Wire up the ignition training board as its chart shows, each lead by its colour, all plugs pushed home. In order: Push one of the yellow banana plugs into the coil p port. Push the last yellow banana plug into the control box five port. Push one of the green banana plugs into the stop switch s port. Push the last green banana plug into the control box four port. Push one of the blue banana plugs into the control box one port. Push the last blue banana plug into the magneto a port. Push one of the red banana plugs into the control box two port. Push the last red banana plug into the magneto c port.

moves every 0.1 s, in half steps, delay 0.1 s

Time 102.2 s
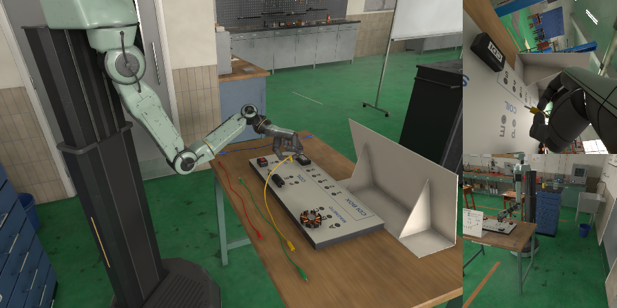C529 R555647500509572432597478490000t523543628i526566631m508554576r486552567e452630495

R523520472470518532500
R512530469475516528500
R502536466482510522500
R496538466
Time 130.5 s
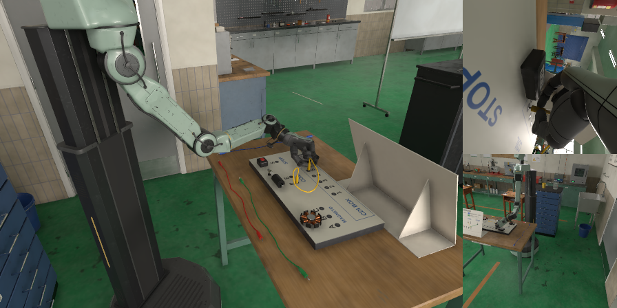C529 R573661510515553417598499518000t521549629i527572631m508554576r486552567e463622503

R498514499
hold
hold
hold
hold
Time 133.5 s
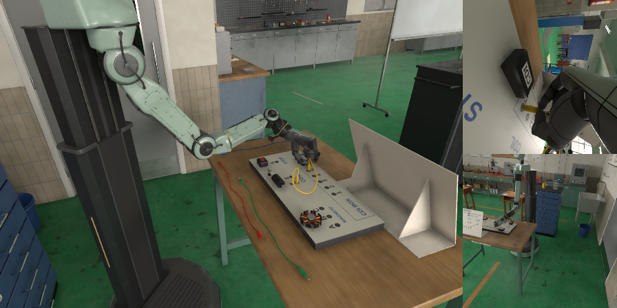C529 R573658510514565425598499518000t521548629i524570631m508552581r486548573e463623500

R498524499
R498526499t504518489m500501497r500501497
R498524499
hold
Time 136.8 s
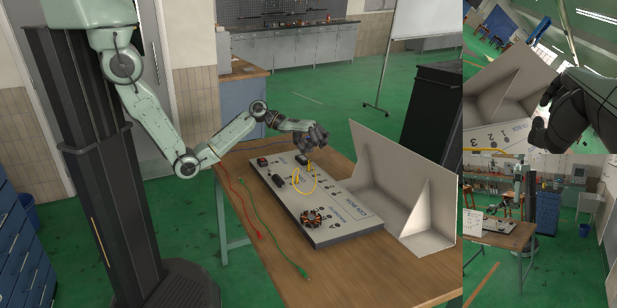C529 R570626476548583471565444448011t522535629i523578630m508552590r486548579e446635480

R471502379532538476500
R469504380532540476500
R466508385532542476500
R465514387531544478500
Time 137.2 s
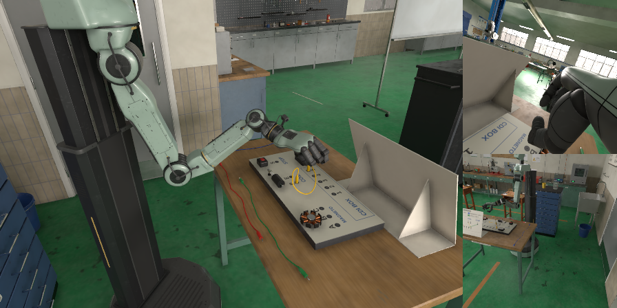C529 R563626450557579478535452419011t522535629i523578630m508552590r486548579e441636474

R464518392530546481500
R463524394528548483500
R460532399527550486500
R458542406528550488500
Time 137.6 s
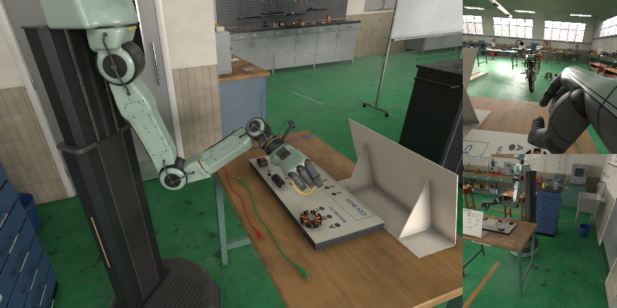C529 R555630426561576476498471404011t522535629i523578630m508552590r486548579e441636470

R452554414526552490500
R448564424525554493500
R449572432522554498500
R451578441520554503500
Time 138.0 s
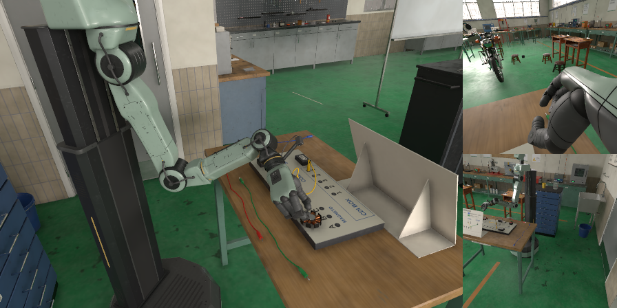C529 R544643407556576468459493409011t522535629i523578630m508552590r486548579e443636466

R459578454516550506500
R468574463515544508500
R484564480511530509500
R496552493504516507500
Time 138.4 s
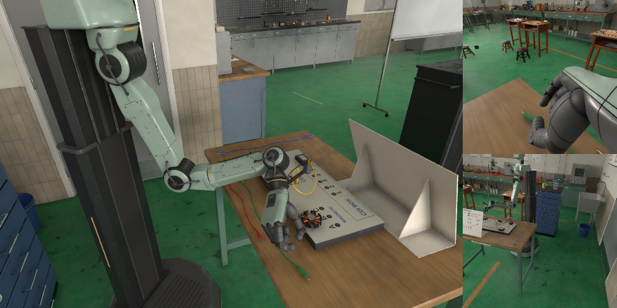C529 R535660397541582461430501429011t522535629i523578630m508552590r486548579e450633463

R498530499502506506500
hold
hold
hold
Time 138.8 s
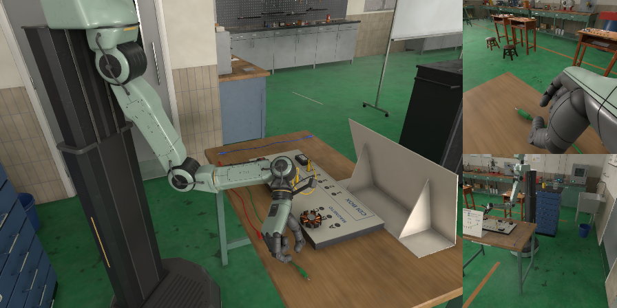C529 R535665396537584460426500432011t522535629i523578630m508552590r486548579e451633462

R512512484500506500500
R522524468500510500500
R523526466500510500500
R517522472500508500500
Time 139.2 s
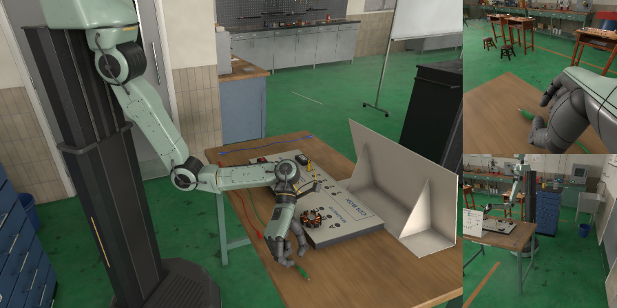C529 R538669392535584458423500436011t522535629i523578630m508552590r486548579e457630460

R509520483500506500500
R506518492
R501518498
R502514499
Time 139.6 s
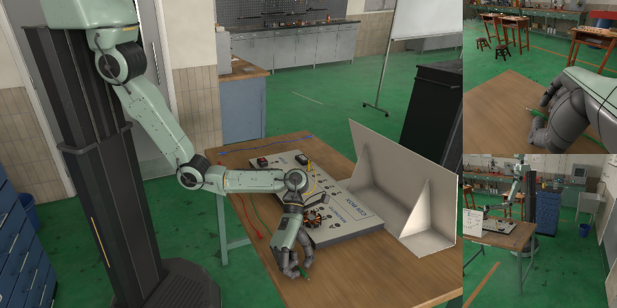C529 R540673388533584457421499439011t522535629i523578630m508552590r486548579e460628458

R500508500
hold
Ri500498500
Rt500504500i501495500
hold
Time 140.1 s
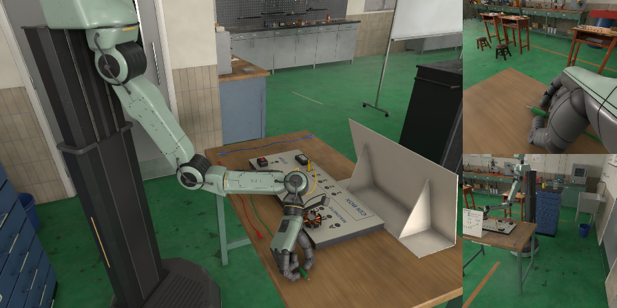C529 R540674388533584457421500439010t523536629i523577631m508552590r486548579e460628458

Ri501495500
Ri500495500
Rt499501500i500495500
Rt499502500i500495500
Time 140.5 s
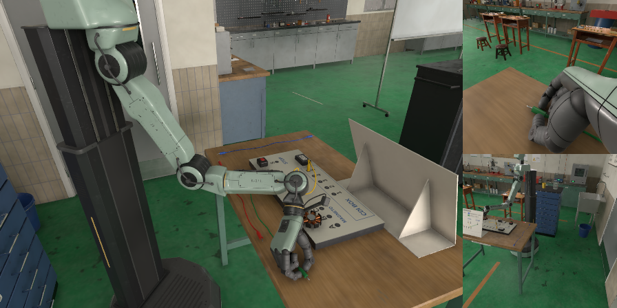C529 R540674388533584457421499439003t523539629i524571631m508552590r486548579e460628458

Rt499503500i500495500
Rt499504500i500498500
Rt500503499i501497498m500500499
Rt501510495i502491494m500500497r500500497
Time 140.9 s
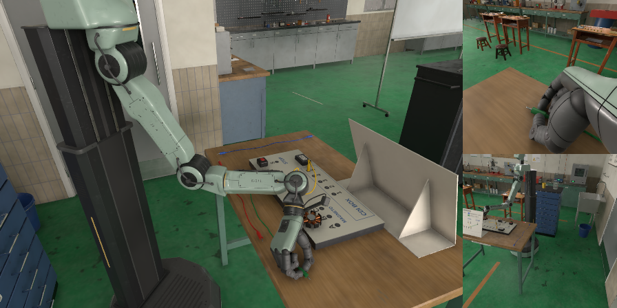C529 R540674388533584457421500439000t523541629i524568631m508552590r486548580e460628458

Rt502516491i504484490m500500496r500500496
R500502500t502516491i503484490m500500496
R500496500t503517491i504482490m500500496r500500496
R500486500m500500496r500500497
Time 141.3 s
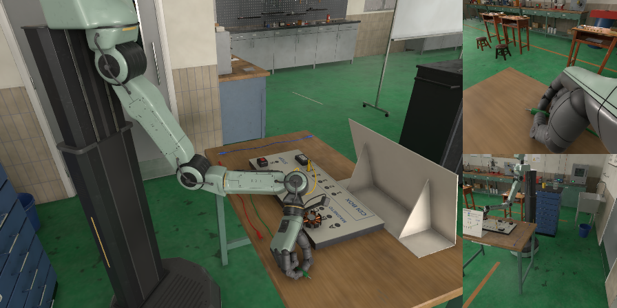C529 R540674388533584457421499439000t522542628i525567630m508552585r486548576e460628458

R500476500t502514493i503486492m500500496r500500497
R500470500t501510495i502490494m500500496r500501497
R500462500t501508496i502492495m500500496r500501497
R500460500m500500496r500501497
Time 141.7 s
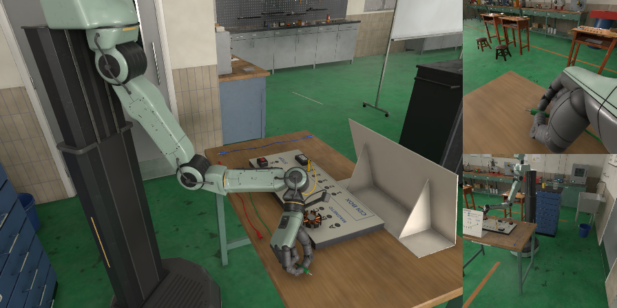C529 R540669388533584457421500439000t522542628i525566631m508552580r486549572e460628458

R500476500r500501497
R500492500m500501498
Rr500501498
Rm500502499r500502499
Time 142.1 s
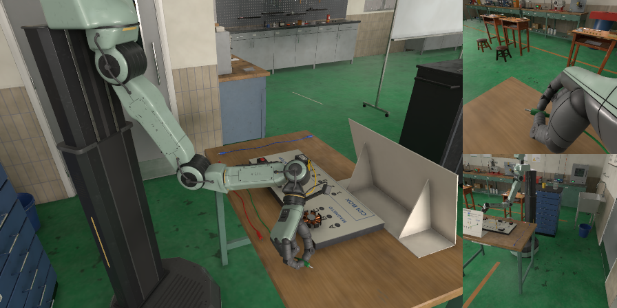C529 R540664388533584457421500439000t522542628i525566631m508553577r486550568e461628458

R500496500
R501472502499496496500
R500446506498492494500
R497428526496484493500
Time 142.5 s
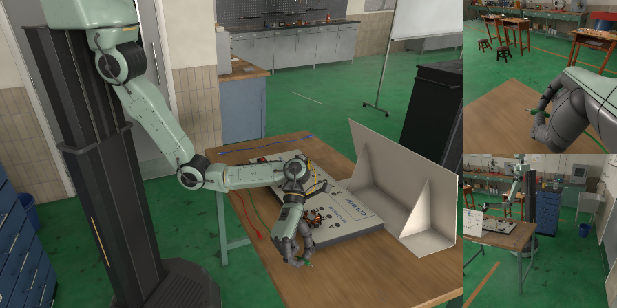C529 R540660389535583457422501437000t522542628i525566631m508554576r486552568e459629458

R498420549493476492500t502510496i502490494
R499422567494472493500t502512495i502488493
R500428579493470498500t502514493i502487491
R501436587494468500500t502515492i501485490
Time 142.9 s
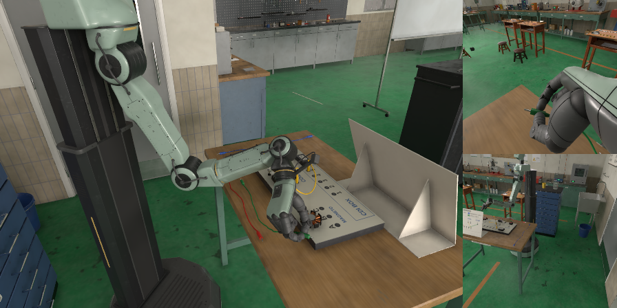C529 R540642401547579462436502424000t523542629i527566631m508554576r486552568e452633464

R502446591494466502500t503517491i502483489
R504456597493462506500t503518490i504483489
R503466601493462511500
R503474603493462512500
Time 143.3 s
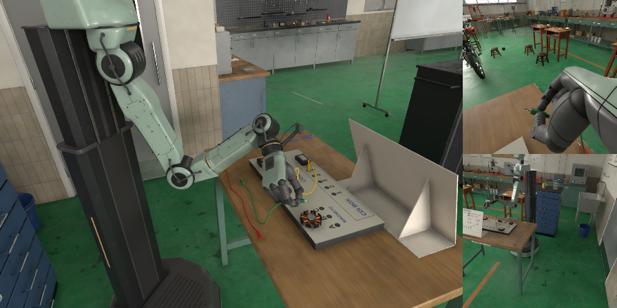C529 R541631422554579472459495409000t522542629i525566631m508554576r486552568e446635471

R504480607492460515500
R507486608492460515500
R507490608491460517500
R505494609489460520500
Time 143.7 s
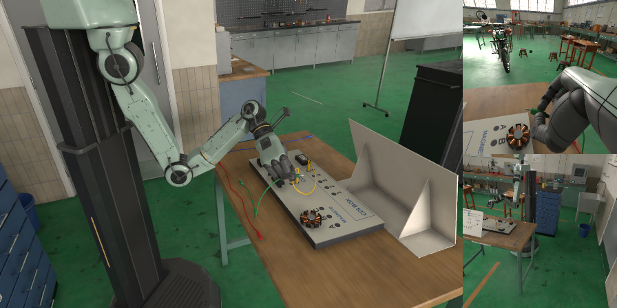C529 R542627446552584482488486402000t522542629i525566631m508554576r486552568e443636476

R508496610489460520500
R508498610489460520500
R508502610488462522500
R508504612484462523500
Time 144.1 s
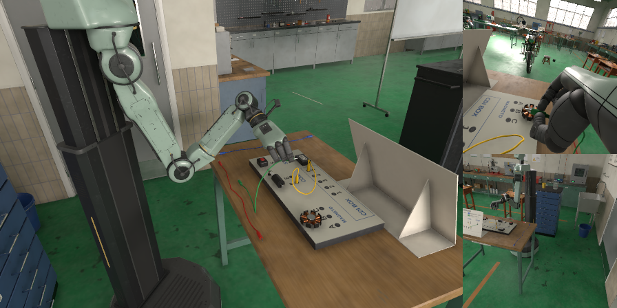C529 R542626471543590487520477405000t522542629i525566631m508554576r486552568e444635483

R509506614485462525500
R509510614483462526500
R508514612481462527500
R508518610477464530500
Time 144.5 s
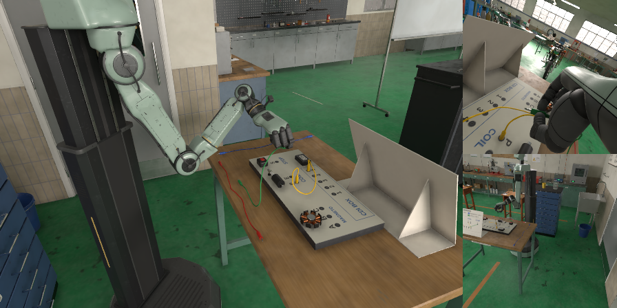C529 R544628496529594484550471419000t522542629i525566631m508554576r486552568e448632492

R509522608476468530500
R509528600474470533500
R508534591473472535500
R507536581473476535500
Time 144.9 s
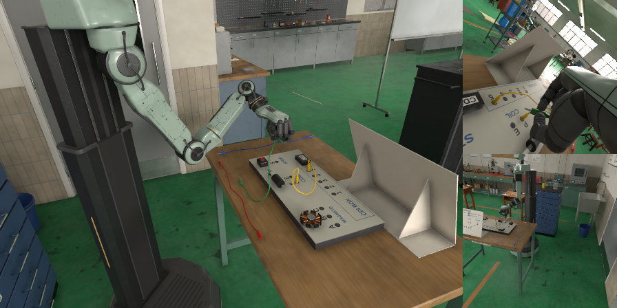C529 R544633518511595469575472440000t522542629i525566631m508554576r486552568e455626504

R506538571472480533500
R505540561470482534500
R505540551472484533500
R503536537474488531500
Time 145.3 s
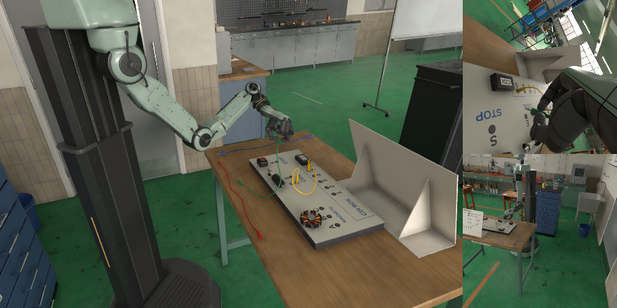C529 R545641532492585448589482457000t522542629i525566631m508554576r486552568e461617516

R501534525475492528500
R498534513477494528500
R496538501477494528500
R495544489480496523500
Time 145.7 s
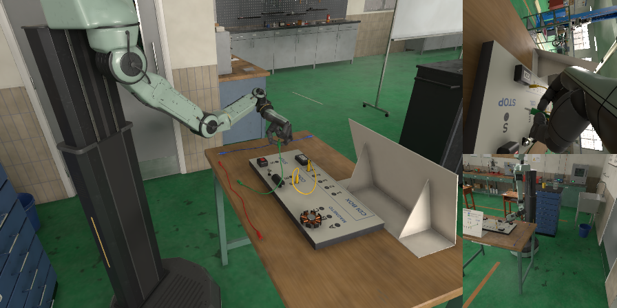C529 R544649536478568431594495465000t522542629i525566631m508554576r486552568e467608524

R491544478491498511500
R490536474
R493518483502500499500t503515492i503485490r500500499
Rt503511494i502489493m500500499
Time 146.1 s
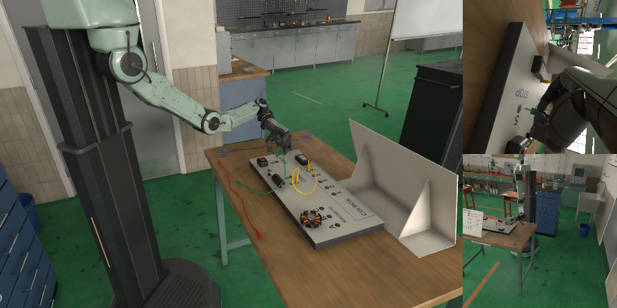C529 R542657531473561426594500467000t522542629i525566631m508554576r486552568e467609522

Rt502508496i501492495
Ri501492495
hold
R499500498
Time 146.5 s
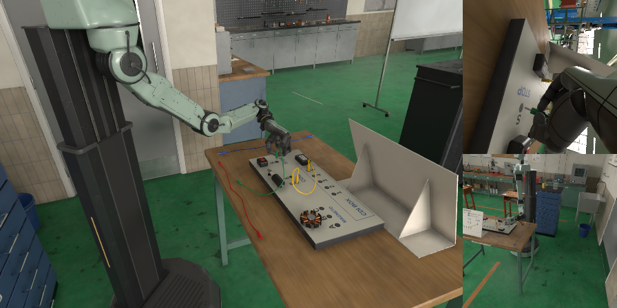C529 R542657531474562426594500466000t523542629i525566631m508554575r486552567e467609522

R500504492
R499508490
R500510494
R500510500
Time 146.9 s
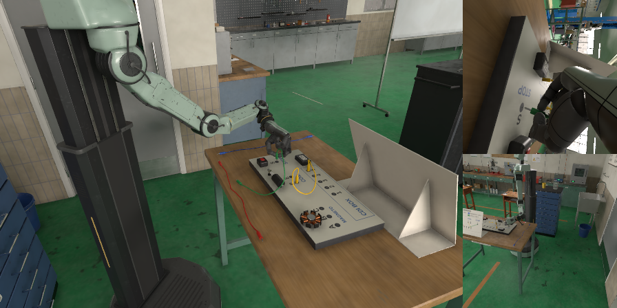C529 R542659530474562426594500466000t523542629i525566631m508554575r486552567e466610521

R501508502
R501506504
R500504508
R501502512t503509496i502491495m500500501r500500501
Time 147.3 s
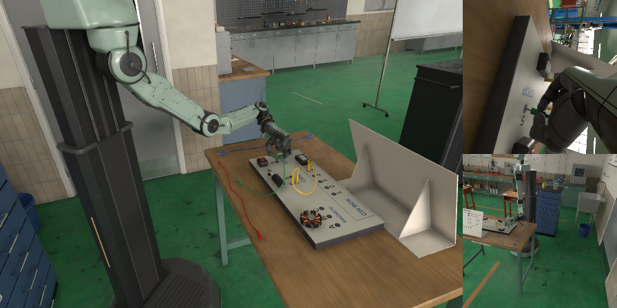C529 R542660531473562426594500466000t523542629i525566631m508554575r486552567e467609522

R502500514t502511494i502489493
R501500512t503513493i503487492
R502502506t502514493
R500504500t502513493
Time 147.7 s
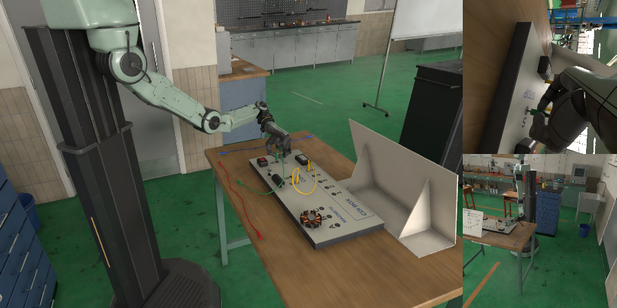C529 R543660533474561426594500466000t524542629i525566631m508554576r486552568e468607524

Rt502515492i503485491
Rt503517491i504484489
Rt503518490i504483488
hold
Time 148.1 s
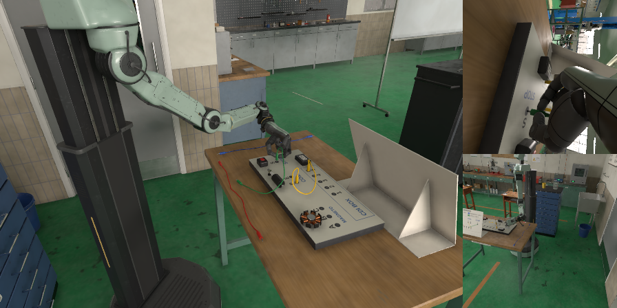C529 R543660533474562426594500466000t523542629i525566631m508554576r486552568e468607524

Rt503518490
hold
R498508501
R498514501
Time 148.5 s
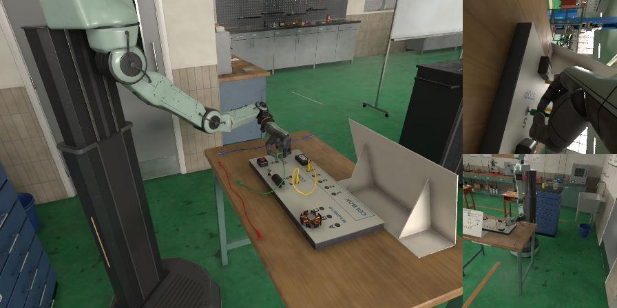C529 R543660533474562426594500466000t523542629i525566631m508554576r486552568e468607524

R498516501
R498516501
hold
R498512501
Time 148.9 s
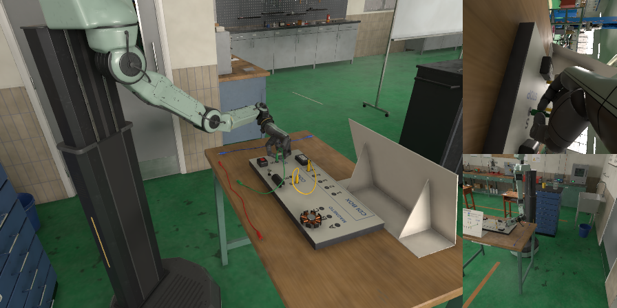C529 R543662533474562426594499466000t522542628i525567631m508554576r486552568e468606524

hold
hold
R498506501t503512494i503488492
R498500501t501503499i501497499
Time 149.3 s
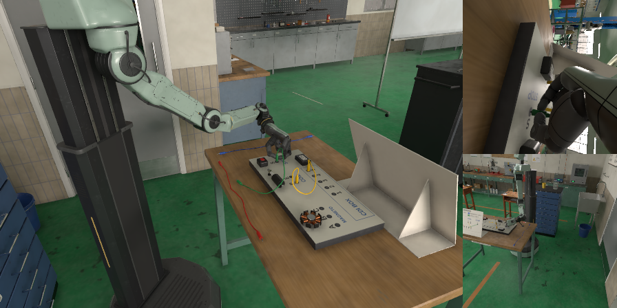C529 R543662533474562426594499466000t522542628i524567631m508554576r486552568e468607524

R496492499504500499500t500499500i499500500
R493484498510500497500i498501500
R494476495513500496500t499498500i499501499
R494478493512500497500t499498500i500501499
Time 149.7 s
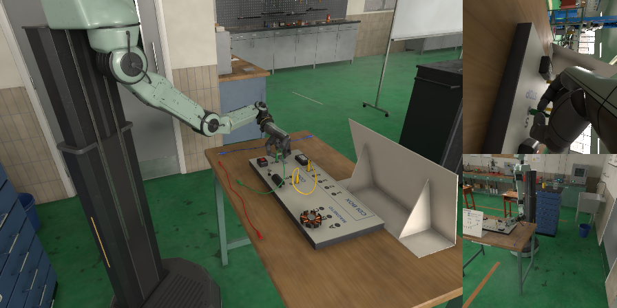C529 R542660533475566429594500467001t522542628i524568632m508554576r486552568e465612520

R494488495506500498500t500497500i500503499
Rt500498500
Rt501500500
Rt500503500i500498500m500498514r500496512
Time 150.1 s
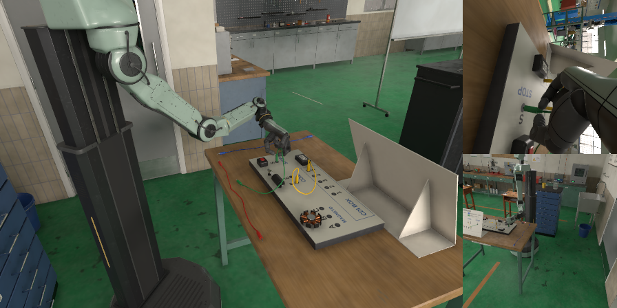C529 R541658532476569432594500467004t522539628i524571631m508554576r486552568e464614518

Rt500506500i500495500
hold
Rt500504500i500500499
R500500500t500503500i500501499
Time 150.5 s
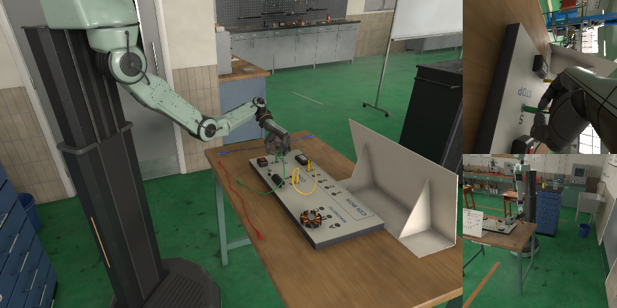C529 R542658532476569432594500467000t522545628i524569632m508552589r486548579e464613519

Rt500503500
Rt500503500
Rt501501499i501496499
Rt501508495i502489495m500500497r500501497
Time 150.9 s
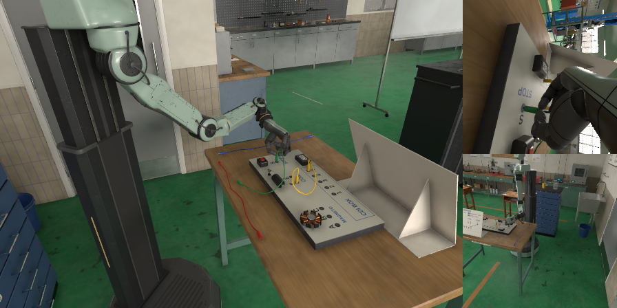C529 R541658532476569432594500467000t522547629i524571631m508552590r486548579e464613519

R498506501t502514491i503483490m500499496r500500496
R496512501t503517489i504482489
R496518499t503518489m500500496r500500497
R496524499m500500496r500500497
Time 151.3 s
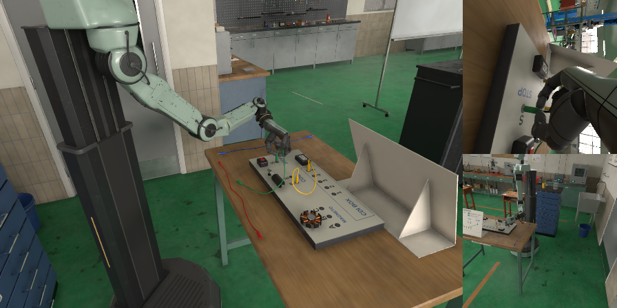C529 R541658532476570432594500467000t520546629i526570631m508552586r486548576e464613519

R498522499m500500496r500501497
R496522499m500500496r500501497
R496520499m500500496r500501497
hold
